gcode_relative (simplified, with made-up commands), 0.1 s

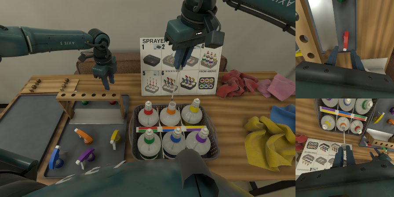R 464 19 1147, 14 11 -98, -65 76 -1, 9. L 523 314 944, -1 2 -100, 100 -4 -1, 36. Base. Head 15 48. Camera 106 20 1377, 65 17 -74, 26 -97 0

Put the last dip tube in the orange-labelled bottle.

T1 G91 G1 X0.0 Y0.0 Z0.0 A0.0 B0.0 C0.0 S6.6
T2 G91 G1 X0.9 Y3.5 Z-4.8 A-0.3 B-0.4 C1.2 S36.1
